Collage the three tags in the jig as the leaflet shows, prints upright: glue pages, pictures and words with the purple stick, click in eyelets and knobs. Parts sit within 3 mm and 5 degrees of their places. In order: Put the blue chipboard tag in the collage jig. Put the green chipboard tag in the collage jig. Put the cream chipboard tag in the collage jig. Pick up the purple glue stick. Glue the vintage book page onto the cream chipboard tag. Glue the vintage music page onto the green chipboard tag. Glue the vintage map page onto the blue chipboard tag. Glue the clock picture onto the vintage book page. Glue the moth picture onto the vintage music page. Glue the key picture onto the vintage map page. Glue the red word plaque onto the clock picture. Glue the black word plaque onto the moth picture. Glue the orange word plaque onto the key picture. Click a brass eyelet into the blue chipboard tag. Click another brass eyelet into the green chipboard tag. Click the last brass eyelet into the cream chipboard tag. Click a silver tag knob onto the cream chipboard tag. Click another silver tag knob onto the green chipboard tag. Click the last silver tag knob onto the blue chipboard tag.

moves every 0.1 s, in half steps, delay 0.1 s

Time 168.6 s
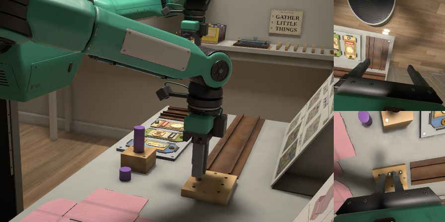C516 R521590448500600500534500594022e440508408 L523557587500600500534500594110e502516676

R498510501
R496506501502500499500
hold
hold
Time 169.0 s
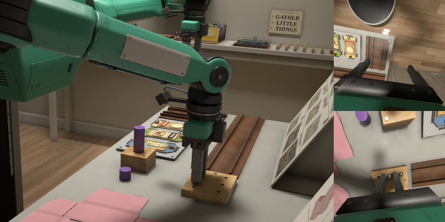C516 R521592448500600500534500594022e440509408 L523557587500600500534500594110e502516676

R498498501500500500478
hold
hold
hold
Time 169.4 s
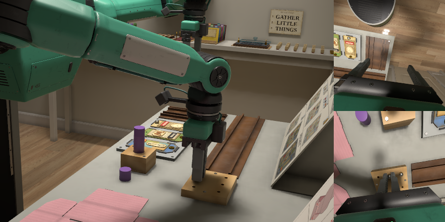C516 R521592448500600500534500594009e440509408 L523557587500600500534500594110e502516676

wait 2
R498496501
R496490501
R495478510
R490472522e504482507
R483478547e510480512
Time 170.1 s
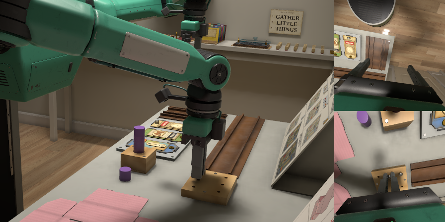C516 R521589450500600500534500594009e440507409 L523557586500600500534500594110e502516676

R475488570e517488514
R468496587e525488520
R466498594
R464498596
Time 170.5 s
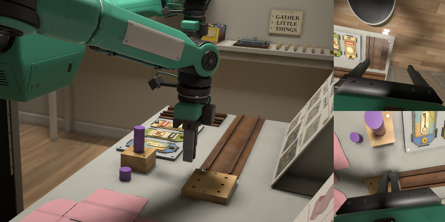C516 R516587463500600500534500594009e442504411 L523557587500600500534500594110e502516676

R464498596
R462498595
R459498594e539486538
R457498592
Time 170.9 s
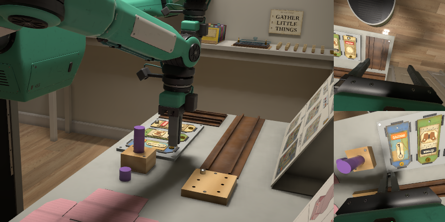C516 R507587487500600500534500594009e452501419 L523557587500600500534500594110e502516676

R457498592500500500500
R459498592
R460500589
R463500578e539490553
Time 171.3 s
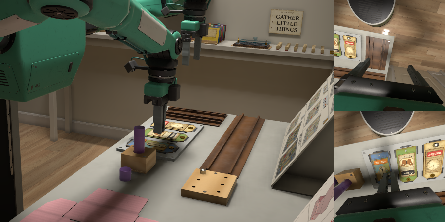C516 R499587505500600500534500594009e459499427 L523557587500600500534500594110e502516676

R467500564e533492546
R475502547
R485504532
R492502515
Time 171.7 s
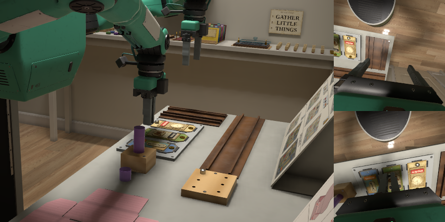C516 R492588521500600500534500594009e467497438 L523557587500600500534500594110e502516676

hold
hold
hold
hold
hold
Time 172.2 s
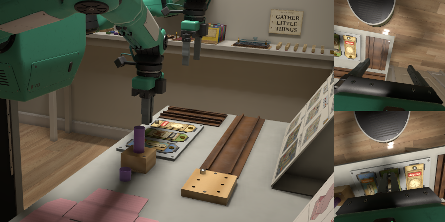C516 R492588522500600500534500594009e467497439 L523557587500600500534500594110e502516676

hold
R498508499
R496516499
R496516499
R496512499
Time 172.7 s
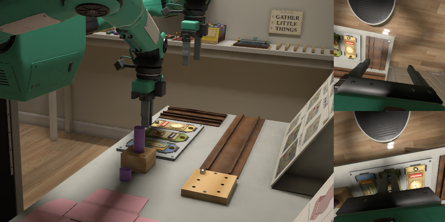C516 R491591522500600500534500594009e468499439 L523557587500600500534500594110e502516676

R496510499
R498506499
R498504499
R498504499
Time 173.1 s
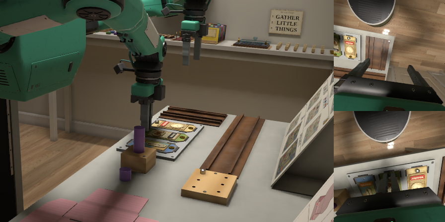C516 R491593522500600500534500594009e468500439 L523557587500600500534500594110e502516676

R498506499
R499508498
R498514499
R498518499
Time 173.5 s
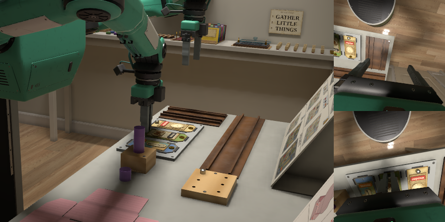C516 R491594522500600500534500594009e468501439 L523557587500600500534500594110e502516676

R499518498
hold
R499510498
R499504498
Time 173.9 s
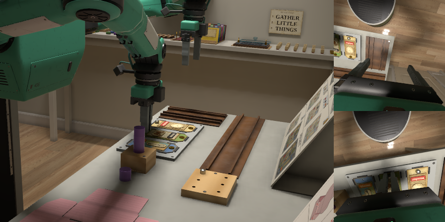C516 R491594522500600500534500594009e469501439 L523557587500600500534500594110e502516676

R499502498
hold
R498502499
hold
R498498499
hold
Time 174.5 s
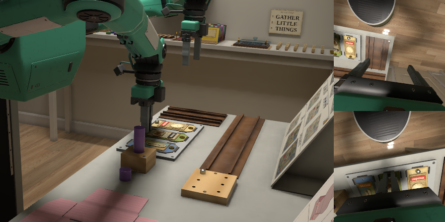C516 R491594522500600500534500594009e468501439 L523557587500600500534500594110e502516676

hold
hold
R498498499500500500513
hold
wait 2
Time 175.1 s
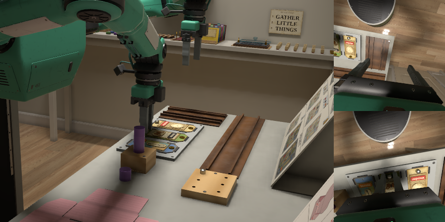C516 R491594522500600500534500594022e468501439 L523557587500600500534500594110e502516676

hold
R499488498
R501474496
R508468479
R518472455
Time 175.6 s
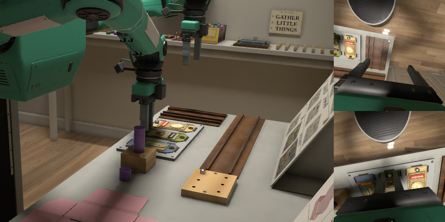C516 R492591521500600500534500594022e468500438 L523557587500600500534500594110e502516676

R530484432
R540494417
R542498410
R542498410e462508457
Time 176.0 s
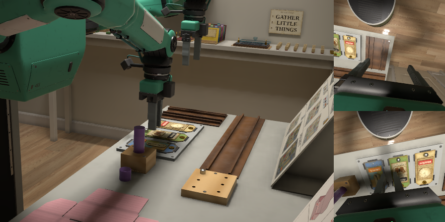C516 R498587508500600500534500594022e460500428 L523557587500600500534500594110e502516676

R542498410e466508464
R544498409e469510468
R541500408
R541500408
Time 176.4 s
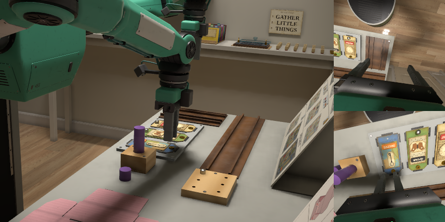C516 R510587486500600500533500594022e450502418 L523557587500600500534500594110e502516676

R542498410
R543498414
R539500421
R532502432
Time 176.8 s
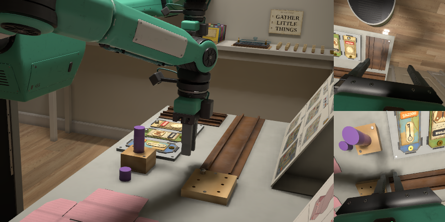C516 R519587466500600501534500594022e446506413 L523557587500600500534500594110e502516676

R522504449e499506498
R515506466
R507502483
R501500496
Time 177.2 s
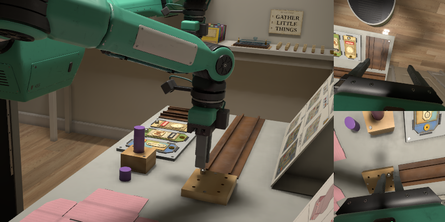C516 R524589456500600500534500594022e445507412 L523557587500600500534500594110e502516676

hold
hold
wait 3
R498506501
R498512501
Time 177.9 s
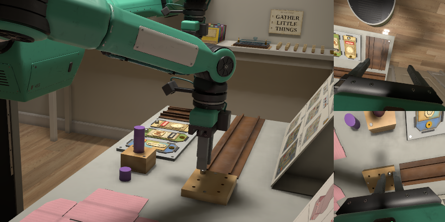C516 R524589456500600500534500594022e445507412 L523557587500600500534500594110e502516676

R498514501
R496512501
hold
R498502499
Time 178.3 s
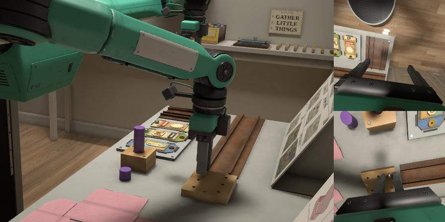C516 R524592456500600500534500594022e446508412 L523557587500600500534500594110e502516676

R498500499500500500478
hold
R498498501
hold
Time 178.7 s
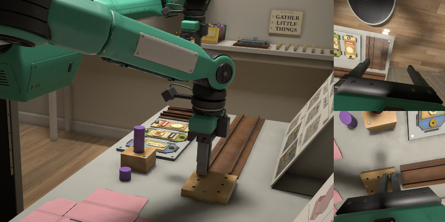C516 R524592456500600500534500594010e446509412 L523557587500600500534500594110e502516676

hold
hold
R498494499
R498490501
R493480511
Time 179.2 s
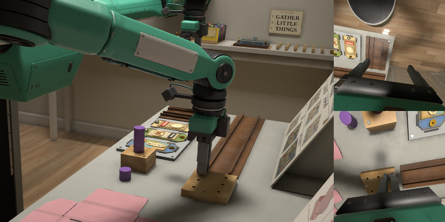C516 R524592456500600500534500594009e446508412 L523557587500600500534500594110e502516676

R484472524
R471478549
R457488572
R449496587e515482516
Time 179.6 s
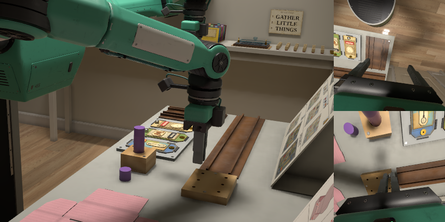C516 R521588462500600500534500594009e445506412 L523557587500600500534500594110e502516676

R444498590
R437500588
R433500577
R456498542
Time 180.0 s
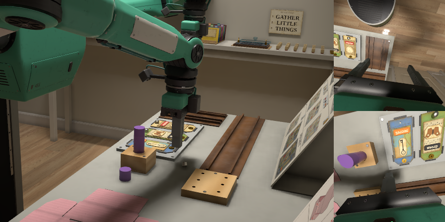C516 R509587481500600500534500594000e448502416 L523557587500600500534500594110e502516676

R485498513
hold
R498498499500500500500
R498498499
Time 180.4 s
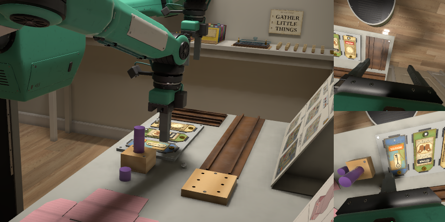C516 R504587487500600500534500594000e449502417 L523557587500600500534500594110e502516676

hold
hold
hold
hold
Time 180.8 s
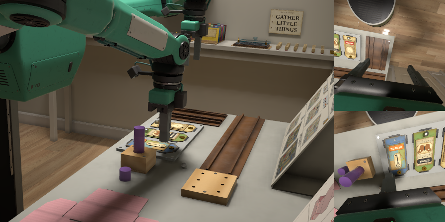C516 R504587487500600500534500594000e449502417 L523557587500600500534500594110e502516676

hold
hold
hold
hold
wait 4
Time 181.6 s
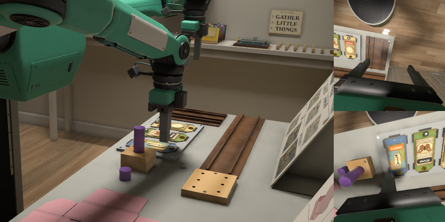C516 R504587487500600500534500594000e449502417 L523557587500600500534500594110e502516676

R505500488500500500532
R514504477
R524510461
R531512451
